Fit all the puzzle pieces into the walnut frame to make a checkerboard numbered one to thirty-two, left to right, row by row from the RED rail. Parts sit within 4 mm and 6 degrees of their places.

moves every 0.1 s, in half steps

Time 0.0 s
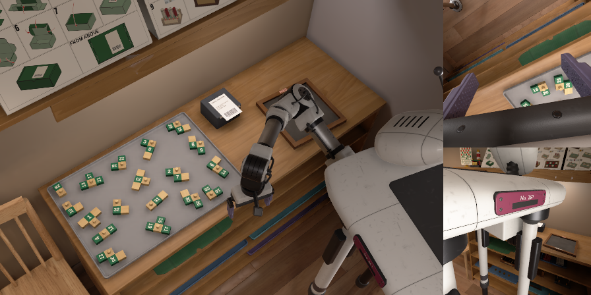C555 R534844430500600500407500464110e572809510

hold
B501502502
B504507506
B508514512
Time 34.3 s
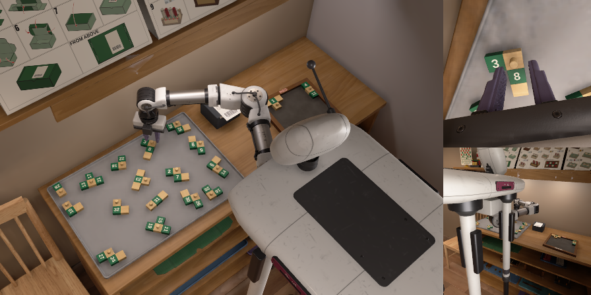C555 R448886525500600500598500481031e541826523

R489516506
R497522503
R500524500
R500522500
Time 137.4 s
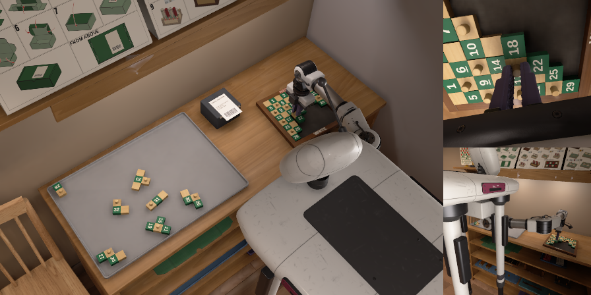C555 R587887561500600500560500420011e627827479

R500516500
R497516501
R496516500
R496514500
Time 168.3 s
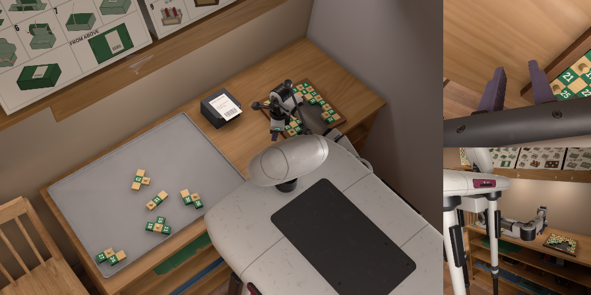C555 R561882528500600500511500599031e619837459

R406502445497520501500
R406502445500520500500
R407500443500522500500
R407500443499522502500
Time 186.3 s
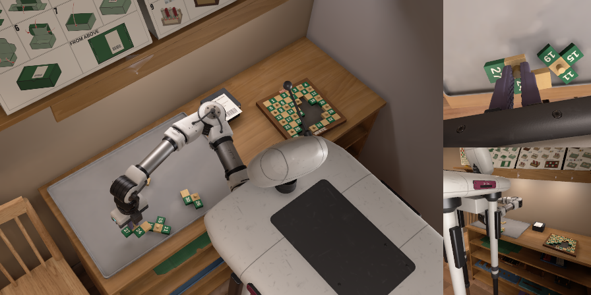C555 R443880435499600500572500570010e504820500

R582500576499480497500
R582500576498480499500
R582500576500482500500
R580500575501482498500e623520514
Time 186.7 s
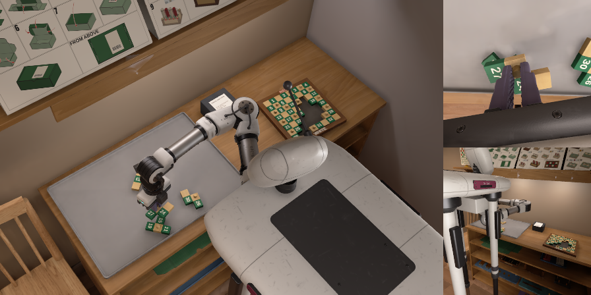C555 R461879452499600500561501580010e531822507

R580500575501480498500e625524504
R580500575501480498500e630522495
R580500575500480500500e626524482
R580500575500480500500e620528473
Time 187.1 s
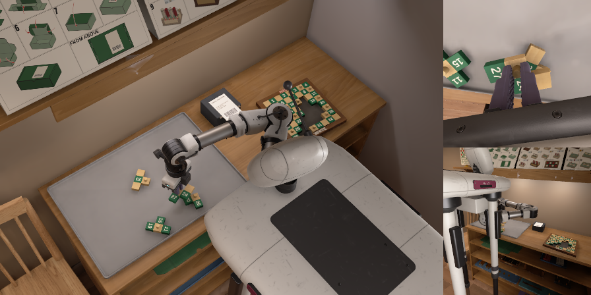C555 R478880469499600500548501588010e559828506

R580500575501480498500
R584500571501480498500
R588500568500480500500
R590500564500480500500
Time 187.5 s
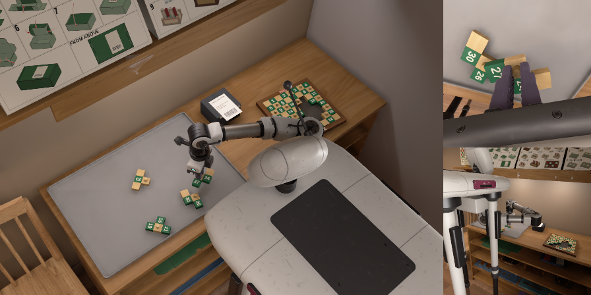C555 R494880483499600500536501593010e584833496

R590500562501480498500e598490432
R590500562501480498500e587480429
R590500562500480500500
R590500562500480500500
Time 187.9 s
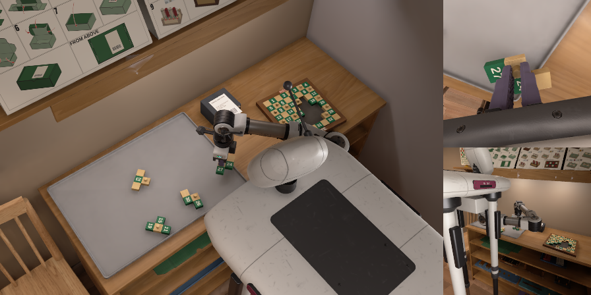C555 R517880499499600499520501598010e603833481

R591500565501480498500
R590500564501480498500e547476440
R590500564500480500500e538472445
R590498564500480500500
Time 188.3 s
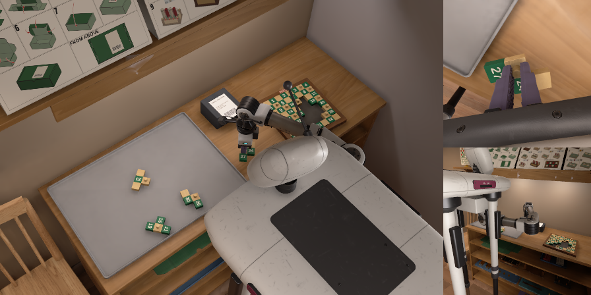C555 R536880513500600499505501600010e614832468

R590500564500480500500
R589500564503480499500
R591500565503480499500
R590500564500480500500
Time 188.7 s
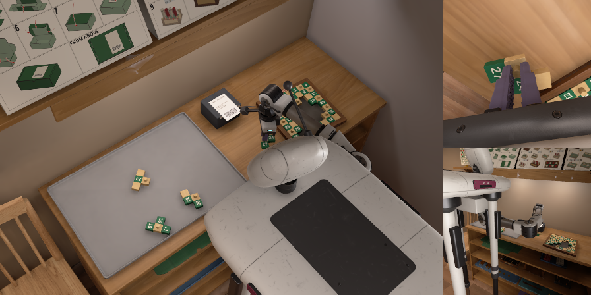C555 R554880526500600500492500600010e618833462

R590500564500480500500
R590500564501480498500
R589500566501480498500
R588500568501480498500
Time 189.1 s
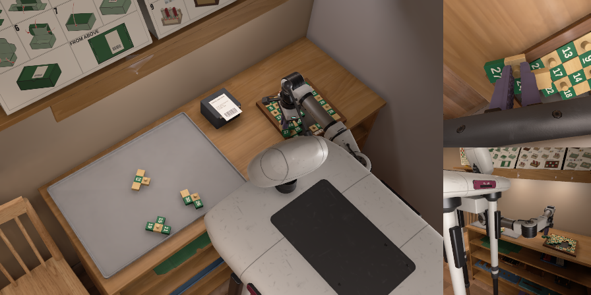C555 R576880542500600499475501597010e618834461

R589500566503480499500
R589500566502480501500
R588500568502480501500
R581502565501480498500
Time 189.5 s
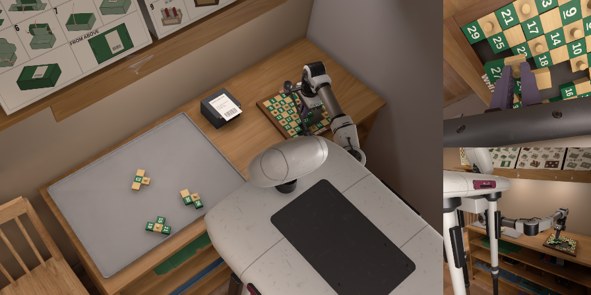C555 R595880556499600499461500592010e615833467

R574502560502482496500
R561506549503484499500
R546510538503486499500
R529514524501490498500
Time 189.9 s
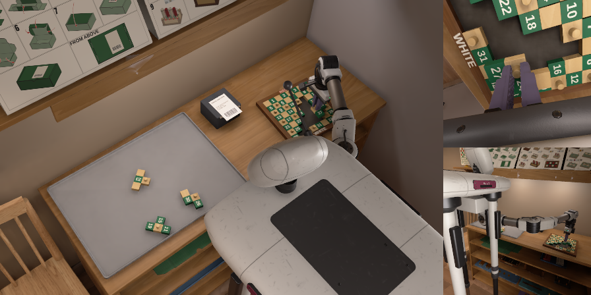C555 R607882565500600500451500587010e609833474

R513514515501494498500
R506508507
hold
R499500502
hold
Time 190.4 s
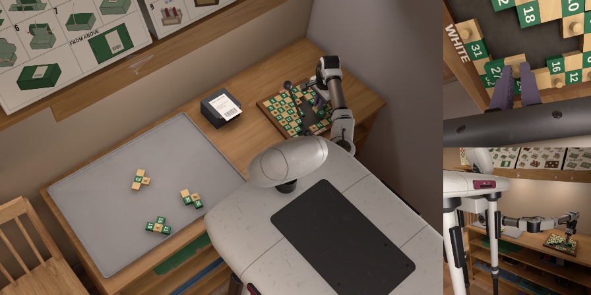C555 R609883567500600500449500586010e608833476

R497502501
R497512501500498500500
R497522501
R500524500
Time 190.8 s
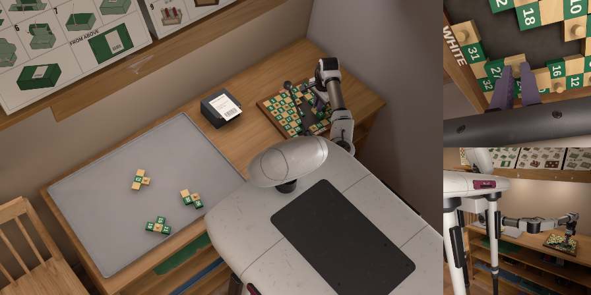C555 R608886567500600500448500586010e608834476

R500520500
R502516501
R502516501
R502516501
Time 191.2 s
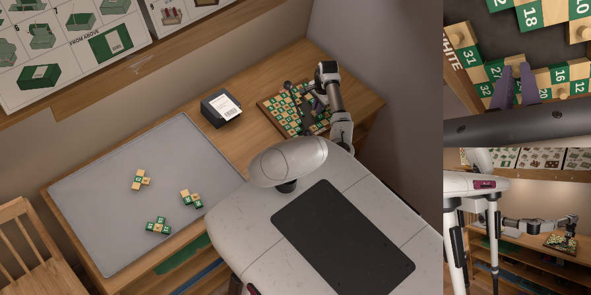C555 R609890567500600500448500586010e608836476

R503514499
hold
R500502500
hold
hold
R500500500500500500520
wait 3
